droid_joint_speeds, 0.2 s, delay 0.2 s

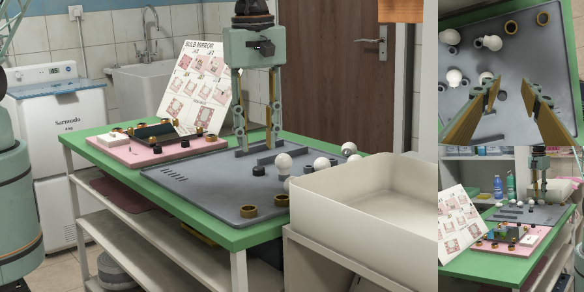R joints 53 35 98 1 47 -121, 505 -618 114, 0 2 -100, -92 38 1, 47. Torso joints 51. Base. Camera -170 -1557 430, 50 82 -27, 84 -54 -7

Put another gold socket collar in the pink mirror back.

[0.20, 0.20, -0.41, 0.00, 0.23, -0.46, 0.73, 0.000, 0.000, 0.000, 0.00]
